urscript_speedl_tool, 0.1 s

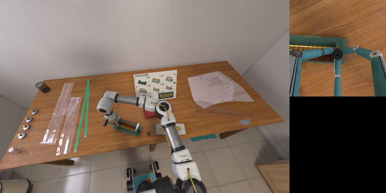R -246 865 336, 0 100 0, -71 0 71, 23, tips 0 -18 199, 14 10 199, -16 9 199. Camera 1763, 0 82 58, 100 0 0

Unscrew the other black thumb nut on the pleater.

speedl(in_tool([0.009, 0.001, 0.005, 0.00, 0.01, 1.30]), a=5)
rq_move(220)
set_thumb([0.000, 0.000, 0.000])
set_index([0.011, 0.006, -0.004])
set_middle([-0.011, -0.001, -0.005])
